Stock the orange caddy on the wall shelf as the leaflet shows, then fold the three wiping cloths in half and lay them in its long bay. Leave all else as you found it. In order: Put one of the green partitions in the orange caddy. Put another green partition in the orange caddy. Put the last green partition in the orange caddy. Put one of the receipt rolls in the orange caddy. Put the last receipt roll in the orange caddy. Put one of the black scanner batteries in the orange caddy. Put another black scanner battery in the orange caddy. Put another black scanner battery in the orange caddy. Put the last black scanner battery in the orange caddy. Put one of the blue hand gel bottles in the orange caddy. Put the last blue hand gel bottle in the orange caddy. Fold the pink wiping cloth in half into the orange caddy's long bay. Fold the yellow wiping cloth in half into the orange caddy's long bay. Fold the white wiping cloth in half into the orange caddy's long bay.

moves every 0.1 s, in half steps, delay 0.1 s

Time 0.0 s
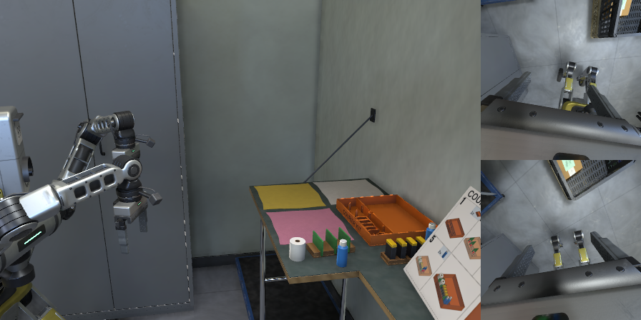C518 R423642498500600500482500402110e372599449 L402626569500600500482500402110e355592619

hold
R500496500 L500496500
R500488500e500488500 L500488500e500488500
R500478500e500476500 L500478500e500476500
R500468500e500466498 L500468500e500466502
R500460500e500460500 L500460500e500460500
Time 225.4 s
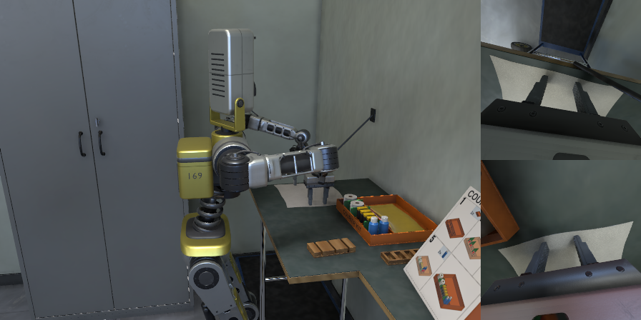C518 R574669618499600508401501486050e563597544 L565669670500600491599501515050e498598697

L504496497500502498500
L506498497
L504500497500502498500
hold
hold
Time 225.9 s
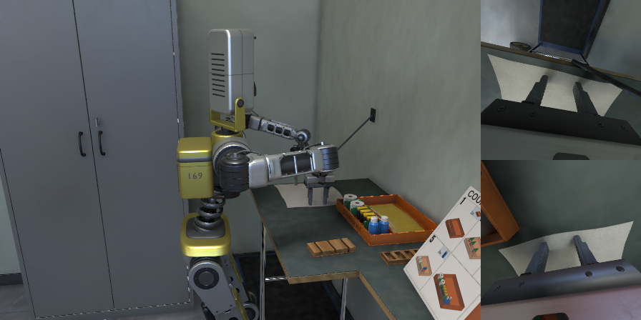C518 R574669618499600508401500486050e563597544 L566669670501600491599500514051e499598697

hold
L500502500
R500504500 L500506500
L502508500
L502508500
R500506500 L502510500
L500508500
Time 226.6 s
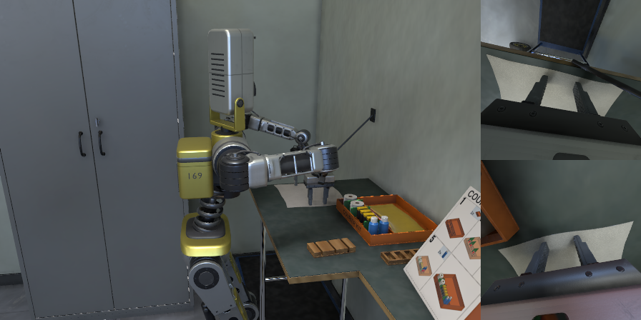C518 R573669618500600509401501486049e563597544 L566669670501600491599500514051e499598697

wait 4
R500506500500500500493 L502506500500500500492
hold
hold
L500508500
R504506501500500500494 L500508500500500500494
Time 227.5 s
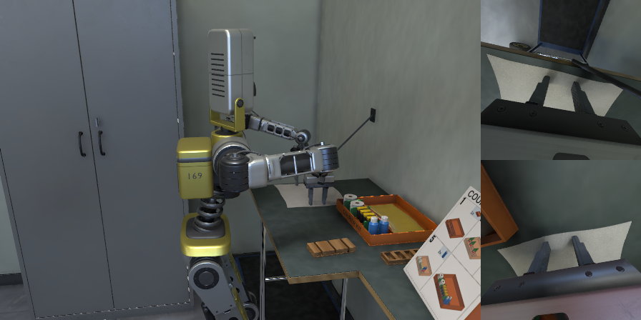C518 R573669618499600509401500486043e563597544 L566669670501600491599500514043e499598697

hold
hold
hold
R502506500500500498494 L500508500498500500494
hold
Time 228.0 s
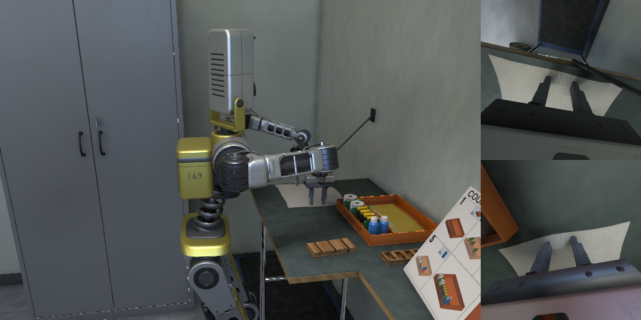C518 R573669618499600508401500487032e563598544 L566669670501600491599500514033e499598697

hold
hold
R502504500500498500494 L500508502500500500493
hold
R504506501500500500500
hold
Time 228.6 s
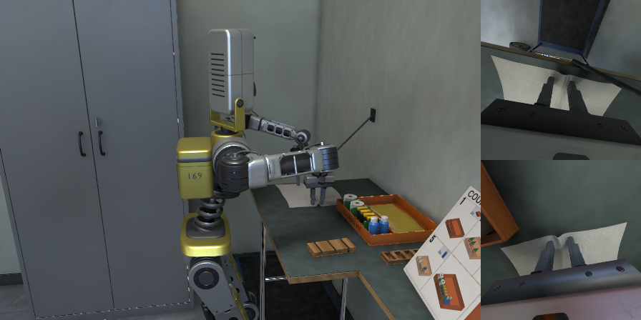C518 R573669618499600509401500486027e563597544 L566669670501600491599500514027e499598697

R502506500500500500494 L500506502500500500493
hold
L500508500
hold
R502506500500500500493 L500508502500500500494
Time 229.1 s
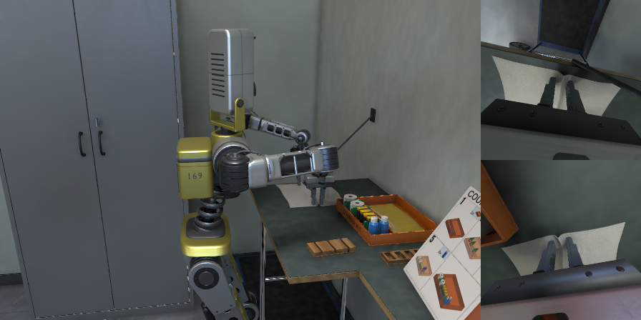C518 R573669618499600509401500486021e563597544 L566669670502600491599500514021e499598697

hold
hold
hold
R502506500500500500495 L498508500500500502494
hold
hold
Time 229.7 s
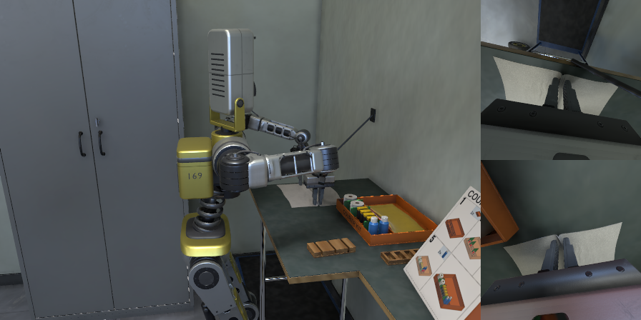C518 R573669618499600509401500486011e563597544 L567669670502600491599499514011e499598697

hold
R502504500500500498496 L498508500500500502496
hold
R502506502500500500503 L498508502500502502504
hold
R502506500498500500495 L498508500500500502495
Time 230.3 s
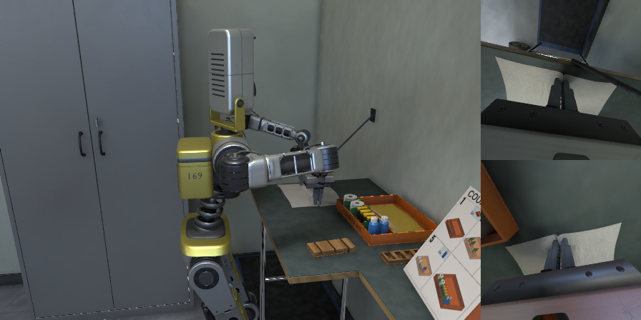C518 R573669618499600509401501486005e563597544 L567669670502600491599499514005e499598697

hold
R502506500500500500500
hold
hold
hold
